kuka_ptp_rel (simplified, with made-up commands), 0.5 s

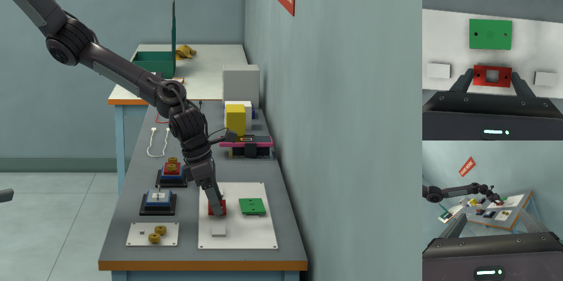R joints -46 69 -18 112 9 45 -124, 306 -183 249, 51 86 -7, 76 -49 -44, 110. L joints 24 28 -31 54 -30 -42 -113, 574 326 23, 33 9 -94, 27 -96 0, 80. Torso joints 930. Base. Camera 963 -1161 651, -25 92 -29, 96 26 0

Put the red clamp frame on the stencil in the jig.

R: PTP_REL {A1 -0.08, A2 0.02, A3 0.03, A4 0.03, A5 0.05, A6 0.01, A7 -0.01}
L: PTP_REL {A1 -1.17, A2 1.14, A3 0.80, A4 2.98, A5 -1.31, A6 -1.24, A7 1.28}
L: GRIP(69.8)
